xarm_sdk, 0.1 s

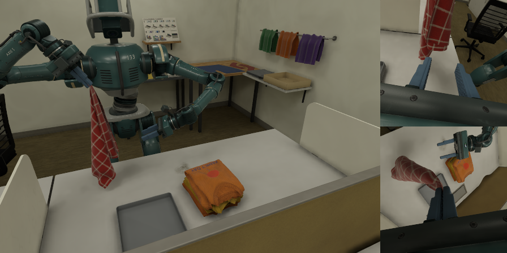R 413 -129 473, 10 56 -82, 16 81 57, 2. L 398 52 221, -19 -91 -38, -98 21 1, 44. Base. Camera 1276 -63 706, -83 31 -46, 35 94 0
right.set_servo_cartesian([412.8, -129.3, 473.5, 145.4, -0.3, 169.2])
right.set_gripper_position(14)
left.set_servo_cartesian([397.7, 52.1, 220.7, 179.1, -67.8, -101.1])
left.set_gripper_position(336)
base.move(0.0, 0.0, 0.0)

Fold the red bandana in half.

right.set_servo_cartesian([413.6, -127.9, 473.5, 145.4, -0.3, 176.2])
right.set_gripper_position(31)
left.set_servo_cartesian([398.0, 47.9, 221.7, 179.1, -67.8, -102.1])
left.set_gripper_position(313)
base.move(0.0, 0.1, 0.0)
